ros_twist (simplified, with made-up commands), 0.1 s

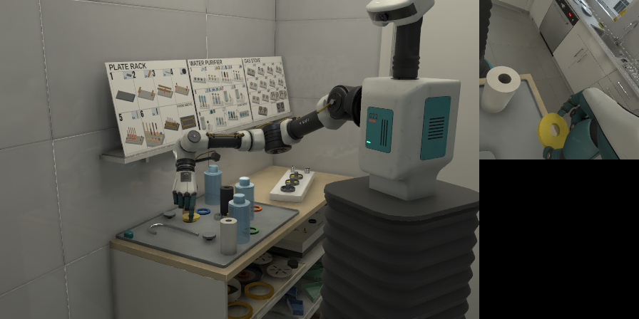R 390 -480 129, 1 0 -100, 40 92 0, 34, tips 15 14 124, 16 81 125, 6 45 64, -10 43 57, -22 42 51. Base. Camera 947 827 654, -48 -85 -24, -87 49 0

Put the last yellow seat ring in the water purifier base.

twist: {linear: {x: 0.028, y: -0.034, z: 0.194}, angular: {x: -0.02, y: 0.00, z: -0.40}}
gripper: {position: 0.019}
thumb: {thumb_x: 0.000, thumb_y: 0.000, thumb_z: 0.000}
index: {index_x: 0.000, index_y: 0.000, index_z: 0.000}
middle: {middle_x: 0.000, middle_y: 0.000, middle_z: 0.000}
ring: {ring_x: 0.000, ring_y: 0.000, ring_z: 0.000}
little: {little_x: 0.000, little_y: 0.000, little_z: 0.000}
cmd_vel: {linear: {x: 0.000, y: 0.000}, angular: {z: 0.00}}
